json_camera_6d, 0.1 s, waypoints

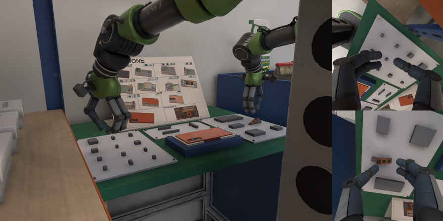R 332 -8 913, 3 98 18, -70 15 -70, 38, tips 0 -28 146, 12 27 146, -12 27 146. L -147 52 600, 2 97 23, -84 -11 54, 22, tips 0 20 130, 12 -19 131, -12 -19 131. Base. Camera 271, -2 -97 -23
{"right": {"position": [0.332, -0.008, 0.913], "rotation": [0.714, 0.102, -0.692, -0.699, 0.151, -0.699], "gripper": 0.038, "thumb": [0.000, -0.028, 0.146], "index": [0.012, 0.027, 0.146], "middle": [-0.012, 0.027, 0.146]}, "left": {"position": [-0.147, 0.052, 0.600], "rotation": [-0.547, 0.200, -0.813, -0.837, -0.112, 0.535], "gripper": 0.022, "thumb": [0.000, 0.020, 0.130], "index": [0.012, -0.019, 0.131], "middle": [-0.012, -0.019, 0.131]}, "base": [0.000, 0.000, 0.000]}

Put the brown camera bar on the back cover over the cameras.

{"right": {"position": [0.342, -0.003, 0.921], "rotation": [0.715, 0.107, -0.691, -0.698, 0.162, -0.698], "gripper": 0.038, "thumb": [0.000, -0.029, 0.145], "index": [0.012, 0.027, 0.146], "middle": [-0.012, 0.027, 0.146]}, "left": {"position": [-0.148, 0.052, 0.600], "rotation": [-0.547, 0.200, -0.813, -0.837, -0.112, 0.536], "gripper": 0.022, "thumb": [0.000, 0.021, 0.130], "index": [0.012, -0.019, 0.131], "middle": [-0.012, -0.019, 0.130]}, "base": [0.001, 0.000, 0.000]}
